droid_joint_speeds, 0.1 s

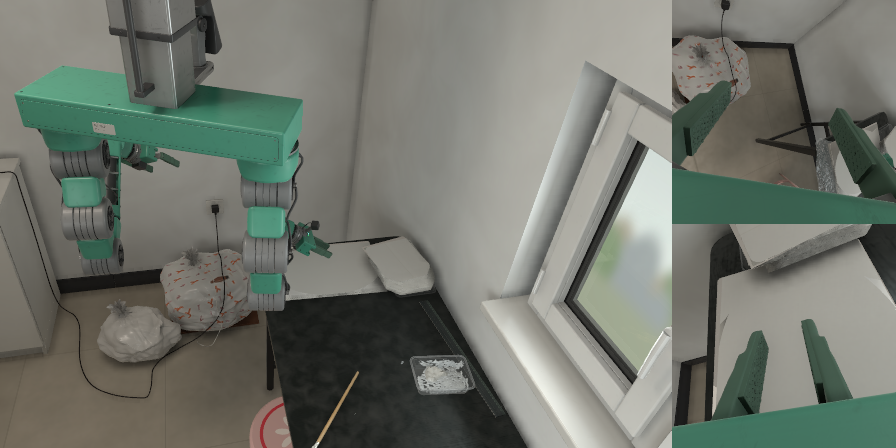R joints -13 -29 27 90 95 98 57, 391 -349 78, 30 -76 -57, -93 -36 0, 35. L joints 20 -23 26 122 67 -107 -152, 452 264 283, 66 -34 -67, -7 -92 39, 104. Torso joints 343. Base. Camera -1040 -526 1264, 80 9 -59, 17 -98 8

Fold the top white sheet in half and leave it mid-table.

[-0.07, -0.02, 0.00, 0.01, -0.02, 0.07, 0.02, 0.66, 0.07, -0.02, 0.01, 0.01, 0.05, -0.06, -0.02, 0.00, 0.000, -0.016, 0.037, 0.00]
